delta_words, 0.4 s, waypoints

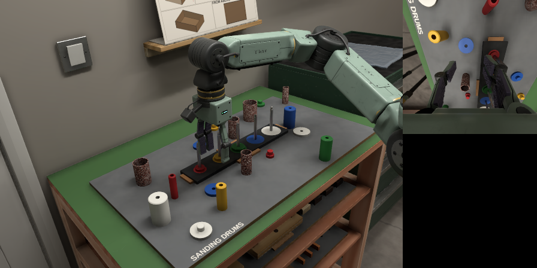R 1 458 743, 1 100 1, -64 0 76, 58. Base. Camera 579, -4 48 88, 100 7 0

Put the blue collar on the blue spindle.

R left 10 down 61 near 24 tipaway 0 B500500500
